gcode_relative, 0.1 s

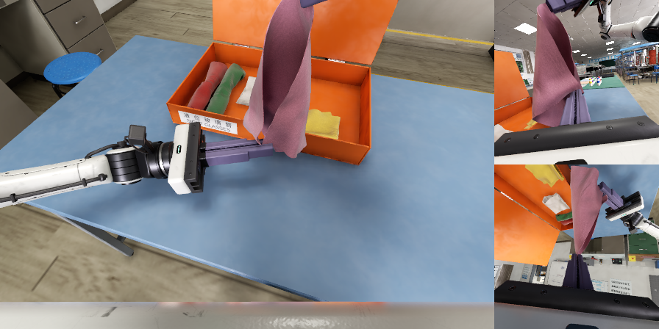R 439 -73 364, 68 54 -48, -62 79 1, 2. L 405 -34 138, 7 -99 11, -100 -7 0, 2. Base. Head 0 55. Camera 142 0 460, 57 0 -82, 0 -100 0

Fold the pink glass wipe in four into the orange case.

T1 G91 G1 X2.1 Y2.1 Z-0.1 A-0.7 B1.4 C-3.2 S0.0
T2 G91 G1 X1.2 Y6.5 Z0.8 A1.6 B0.0 C0.2 S0.0
